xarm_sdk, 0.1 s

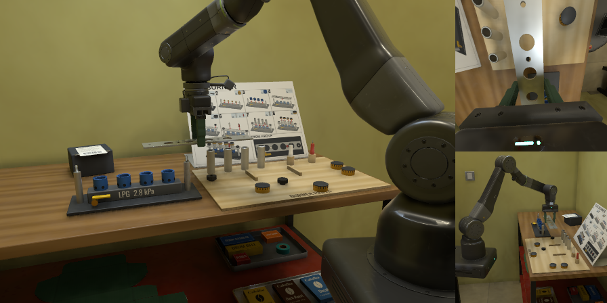R 502 362 133, 0 -1 -100, -97 -25 0, 52. Base. Camera -409 337 325, 97 -6 -24, -6 -100 -1
arm.set_servo_cartesian([502.2, 361.8, 132.9, 179.9, -0.3, -75.3])
arm.set_gripper_position(399)
base.move(0.0, 0.0, 0.0)

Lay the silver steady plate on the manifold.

arm.set_servo_cartesian([478.9, 409.4, 147.2, 179.8, 0.0, -75.2])
arm.set_gripper_position(321)
base.move(0.0, -0.1, 0.0)
